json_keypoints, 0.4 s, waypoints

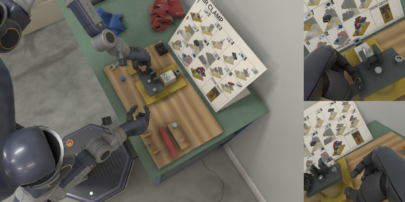R 373 -89 139, 50 73 -47, 83 -57 0, 10, tips 15 29 124, 15 64 125, 6 43 74, -10 40 66, -21 39 59. L 466 58 116, -2 -29 -96, -100 7 0, 1, tips 17 -35 125, 16 -57 125, 6 -45 62, -10 -43 56, -22 -42 51. Base. Camera 267 -411 1049, 16 33 -93, 88 -48 -2
{"right": {"points": [312.9, -176.1, 195.4, 360.5, -80.4, 138.7, 384.9, -97.2, 138.7], "thumb": [14.9, 29.1, 124.0], "index": [15.0, 64.2, 125.3], "middle": [6.3, 43.3, 74.0], "ring": [-9.5, 40.3, 65.9], "little": [-21.0, 39.2, 59.4]}, "left": {"points": [469.0, 93.0, 231.1, 455.9, 58.5, 116.5, 476.6, 57.1, 116.4], "thumb": [17.1, -34.9, 124.7], "index": [16.0, -56.6, 125.4], "middle": [6.4, -44.8, 62.4], "ring": [-10.4, -43.4, 55.8], "little": [-22.3, -41.9, 50.7]}, "base": [0.0, 0.0, 0.000]}

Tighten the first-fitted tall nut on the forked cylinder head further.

{"right": {"points": [313.0, -175.9, 195.5, 360.5, -80.2, 138.9, 385.0, -97.0, 138.8], "thumb": [15.1, 30.0, 124.0], "index": [15.5, 64.0, 125.2], "middle": [6.2, 43.2, 74.0], "ring": [-9.6, 40.3, 65.4], "little": [-20.8, 39.1, 59.4]}, "left": {"points": [473.3, 94.1, 230.6, 457.1, 61.0, 116.0, 477.4, 57.8, 115.8], "thumb": [11.5, -71.8, 105.7], "index": [23.0, -21.6, 105.4], "middle": [6.4, -45.5, 61.7], "ring": [-10.6, -43.1, 55.3], "little": [-21.9, -41.8, 50.9]}, "base": [0.1, 0.0, 0.000]}
